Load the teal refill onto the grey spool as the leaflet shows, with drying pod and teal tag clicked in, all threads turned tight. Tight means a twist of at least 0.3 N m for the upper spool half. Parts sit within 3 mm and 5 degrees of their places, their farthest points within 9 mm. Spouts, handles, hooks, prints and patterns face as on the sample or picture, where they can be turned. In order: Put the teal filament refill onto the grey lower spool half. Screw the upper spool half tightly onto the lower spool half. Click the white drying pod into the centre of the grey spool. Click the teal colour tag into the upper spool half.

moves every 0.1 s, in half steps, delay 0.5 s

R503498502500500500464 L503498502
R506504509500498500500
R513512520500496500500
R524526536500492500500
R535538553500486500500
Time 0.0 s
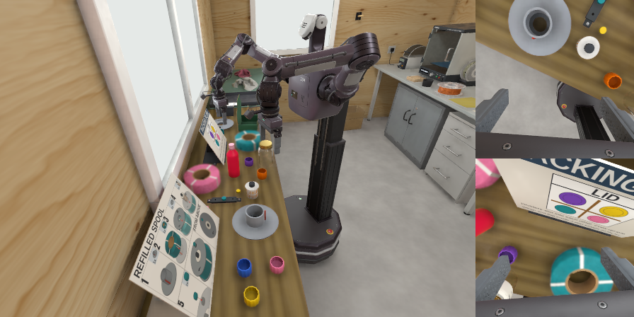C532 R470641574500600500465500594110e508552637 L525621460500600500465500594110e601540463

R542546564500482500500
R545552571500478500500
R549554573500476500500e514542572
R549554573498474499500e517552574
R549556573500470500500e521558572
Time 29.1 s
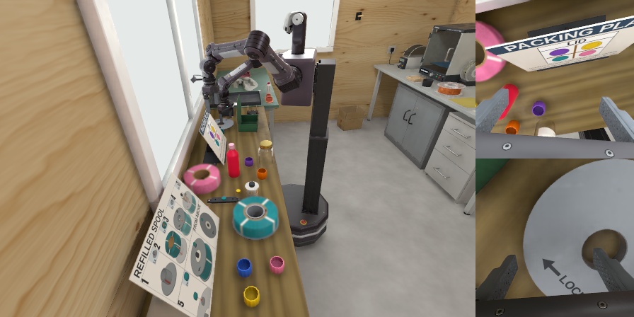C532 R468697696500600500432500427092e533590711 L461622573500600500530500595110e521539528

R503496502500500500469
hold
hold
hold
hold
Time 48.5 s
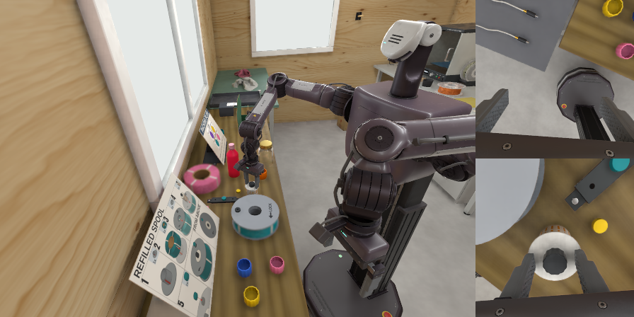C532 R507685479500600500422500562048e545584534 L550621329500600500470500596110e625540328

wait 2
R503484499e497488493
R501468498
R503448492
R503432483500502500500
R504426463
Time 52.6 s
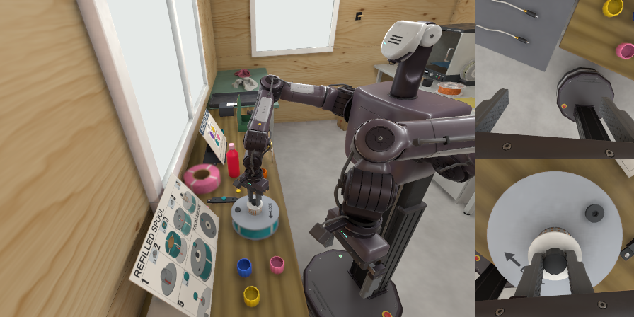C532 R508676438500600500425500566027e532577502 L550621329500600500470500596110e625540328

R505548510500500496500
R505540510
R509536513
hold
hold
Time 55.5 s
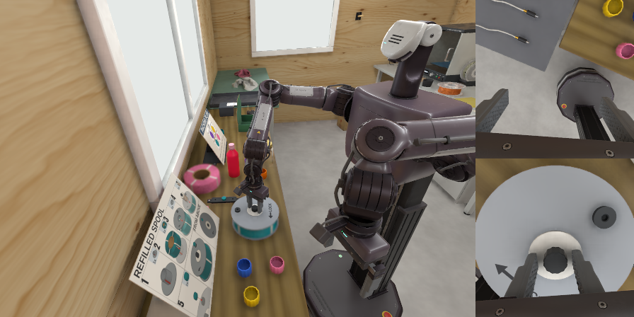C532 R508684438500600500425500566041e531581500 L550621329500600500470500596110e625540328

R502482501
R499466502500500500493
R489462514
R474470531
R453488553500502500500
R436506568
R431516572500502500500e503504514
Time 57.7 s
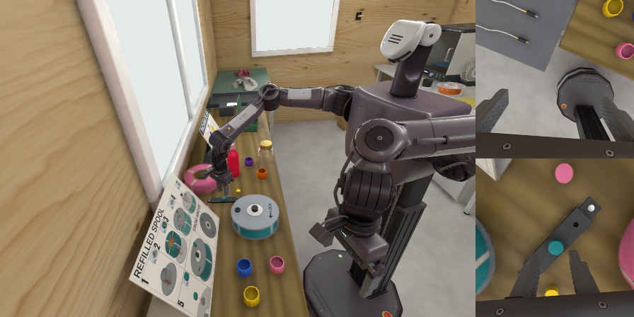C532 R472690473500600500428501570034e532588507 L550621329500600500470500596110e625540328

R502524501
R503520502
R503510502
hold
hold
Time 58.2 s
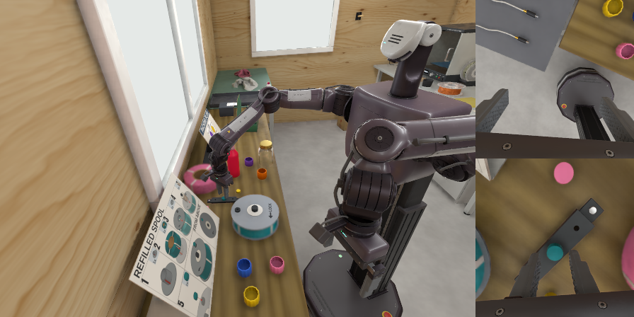C532 R472694473500600500428500570034e531590505 L550621329500600500470500596110e625540328

R503498499500500500475
hold
R503498502
hold
hold
hold
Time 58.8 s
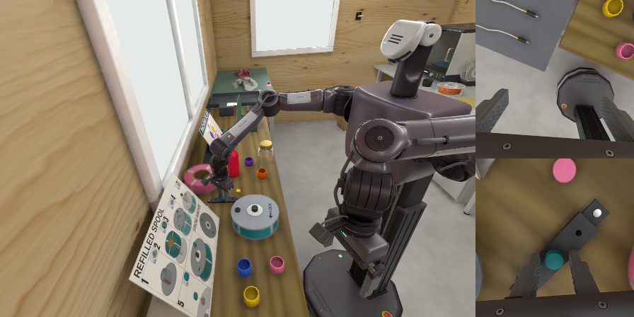C532 R472699473500600500428500570034e531593504 L550621329500600500470500596110e625540328

hold
hold
R503484499
R504464498
R510442487500502500500
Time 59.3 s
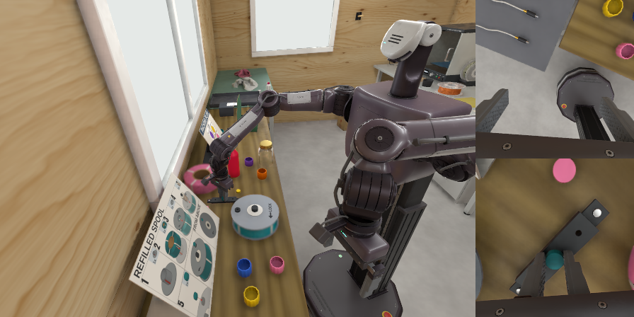C532 R472699473500600500428500570020e531593504 L550621329500600500470500596110e625540328

R518430471500504500500
R529434450500506500500e500466493
R540450428501506498500e497470475
R544468414501504498500
R546480411500504500500
R545488417500504500500
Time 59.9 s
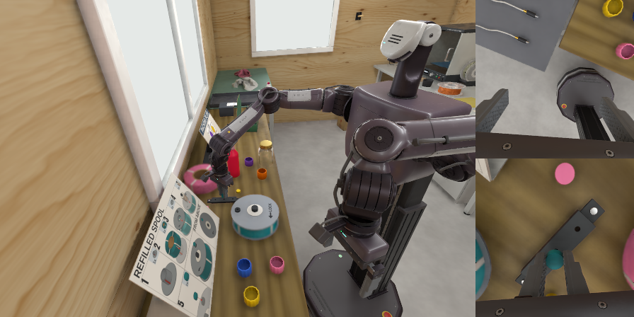C532 R472692472500600500429500570020e531589506 L549621329500600500470500596110e625540328

R540494428500504500500
R530498448
R519502469498502499500
R510502487
hold
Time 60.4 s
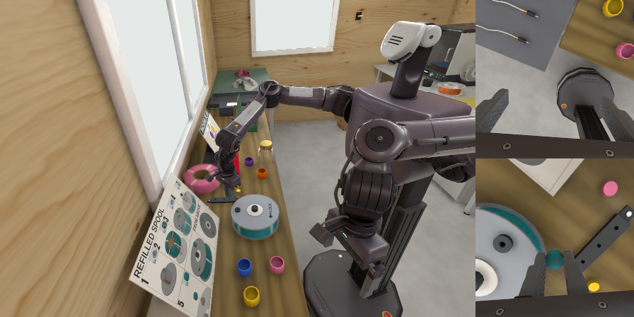C532 R482679452500600501432499574020e531583501 L550621329500600500470500596110e625540328

hold
hold
hold
hold
hold
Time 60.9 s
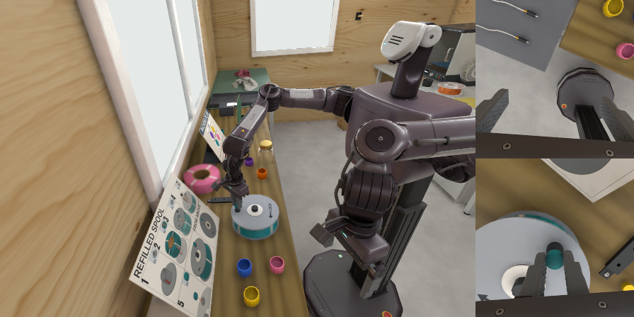C532 R489679439500600501434500575020e530584495 L550621329500600500470500596110e625540328

R502498504
hold
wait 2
R502504501
R502510501
R502512501
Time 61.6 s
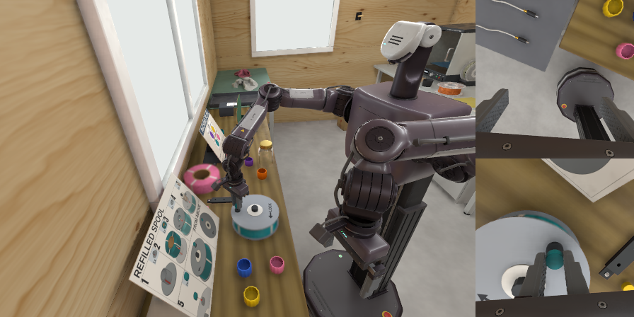C532 R489679439500600500434500575020e530584495 L550621329500600500470500596110e625540328

R502512501
R502512504
R504516505502502501500
R505524508
R505530510501502498500
R505532510
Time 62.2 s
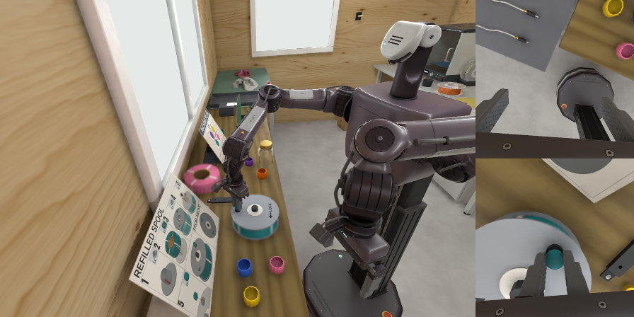C532 R489681439500600501434500575020e530585495 L550621329500600500470500596110e625540328

R507536511e498514492
R506538513e499514494
Re499516494
hold
hold
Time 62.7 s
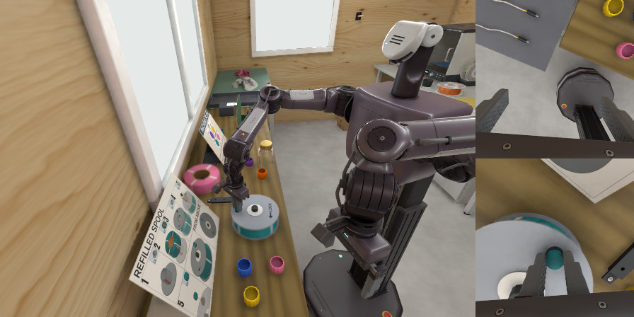C532 R489683439500600500435499576020e530586495 L550621329500600500470500595110e625540328

R505528510
R505516508
R504506505501500498500
R502496504500500500500
R502494504
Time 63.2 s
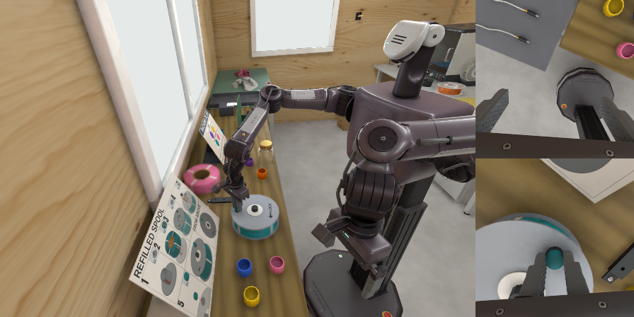C532 R489683439499600500435499576020e530586494 L550621329500600500470500595110e625540328

hold
hold
hold
R503498502
hold
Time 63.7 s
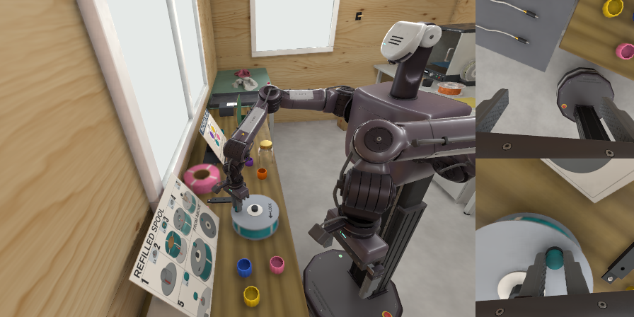C532 R489683439500600501435499576020e530585495 L549621329500600500470500596110e625540328

hold
hold
hold
hold
hold
hold
R502498501500500500513
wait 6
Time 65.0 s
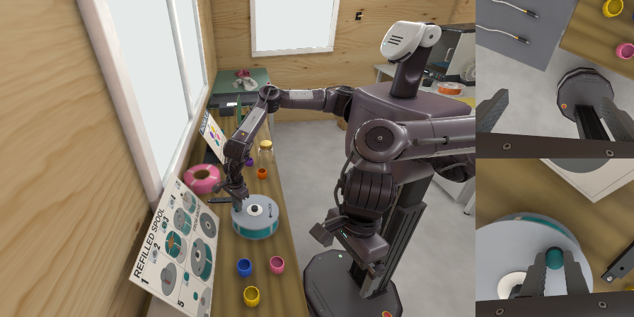C532 R489683439500600501435499576020e530585495 L550621329500600500470500596110e625540328

R503490502
R503476502500500500537
R510458506
R521446508
R529438514e510458522
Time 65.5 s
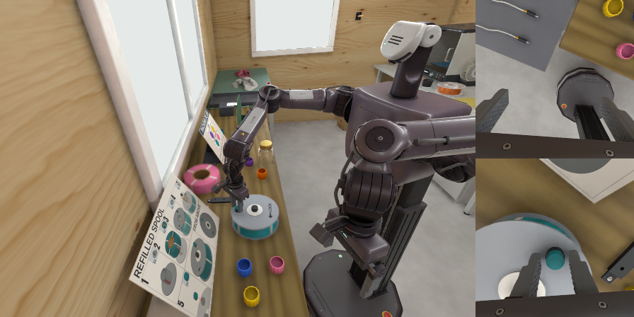C532 R489683439500600501435499576033e530585495 L550621329500600500470500596110e625540328

R539440517e513450525
R536452518e512460522
R528470513e509474513
R515486507
R507496504
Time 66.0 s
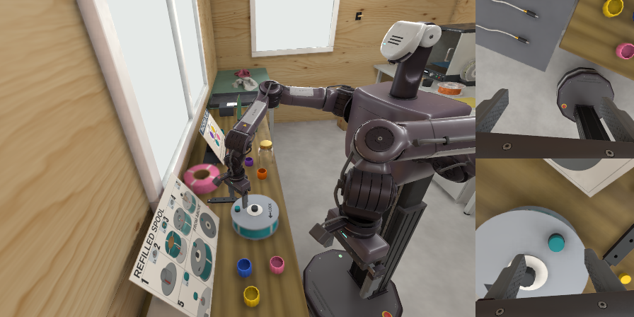C532 R492673440499600501435499576070e531581498 L550621329500600500470500596110e625540328

hold
hold
hold
hold
hold
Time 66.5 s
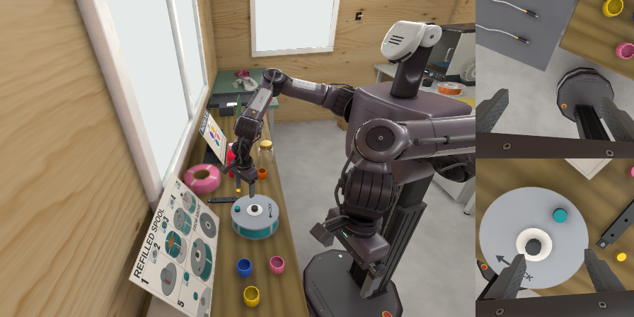C532 R498664443499600501435499576070e534572504 L550621329500600500470500595110e625540328

hold
hold
hold
hold
hold
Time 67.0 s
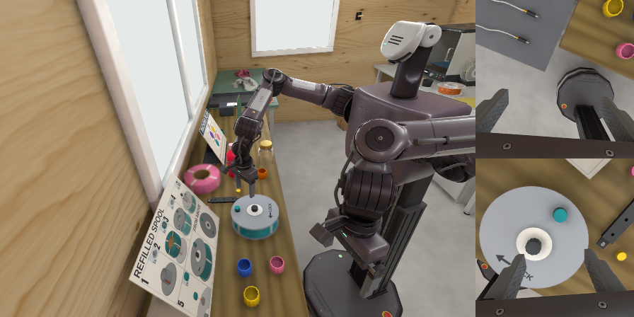C532 R498664443500600501435499576070e534572504 L550621329500600500470500596110e625540328

hold
hold
hold
hold
hold
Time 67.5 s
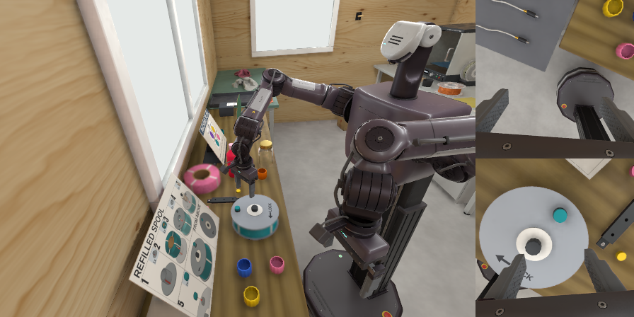C532 R498664443500600501435499576070e534572504 L550621329500600500470500596110e625540328

hold
hold
hold
hold
hold
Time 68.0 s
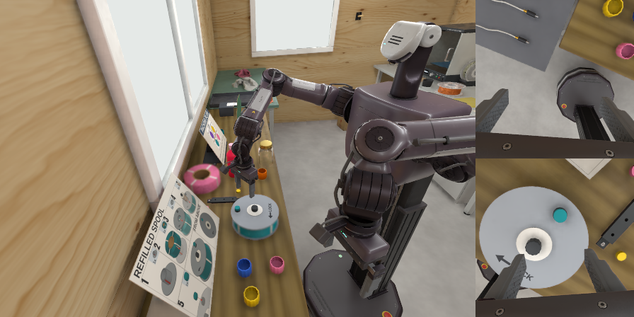C532 R498664443500600501435499576070e534572504 L550621329500600500470500596110e625540328

done
